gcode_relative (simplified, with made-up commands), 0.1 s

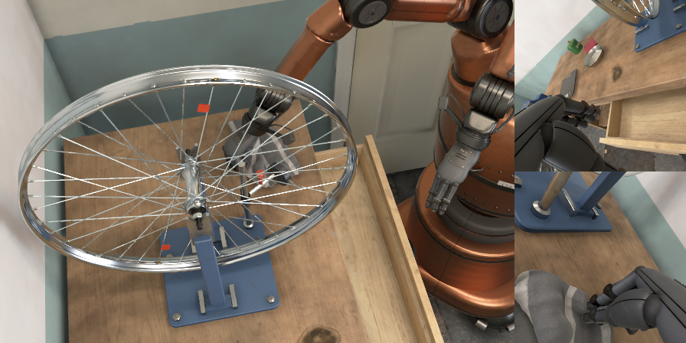R 518 -492 907, 2 2 -100, 90 -43 1, 0, tips 12 34 106, 19 42 106, 7 42 107, -8 34 50. L 427 -43 1090, 0 0 -100, -100 0 0, 81, tips 13 10 103, 18 -89 104, 3 -89 105, -11 -90 102. Camera 1194 105 2245, -43 -35 -83, -57 82 -5

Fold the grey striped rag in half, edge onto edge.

T1 G91 G1 X-1.0 Y1.5 Z6.0 A0.2 B-0.8 C0.4 S0.0
T1 M100 (ring) 0.0 1.0 -0.8
